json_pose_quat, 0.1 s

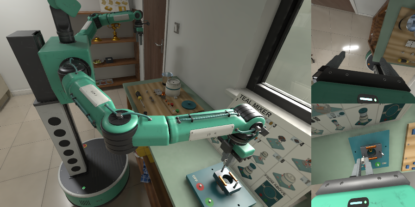R 572 -703 142, 0 0 -100, 0 -100 0, 13. L 553 457 313, 0 0 -100, 0 -100 0, 110. Base. Camera 183 -943 647, 30 77 -57, 94 -35 3
{"right": {"position": [0.572, -0.703, 0.142], "rotation": [0.000, -1.000, -0.002, 0.002], "gripper": 0.013}, "left": {"position": [0.553, 0.457, 0.313], "rotation": [0.000, 1.000, 0.000, -0.001], "gripper": 0.110}, "base": [0.000, 0.000, 0.000]}

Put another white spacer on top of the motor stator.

{"right": {"position": [0.572, -0.703, 0.137], "rotation": [0.001, -1.000, -0.006, 0.003], "gripper": 0.010}, "left": {"rotation": [0.000, 1.000, 0.000, 0.000]}}
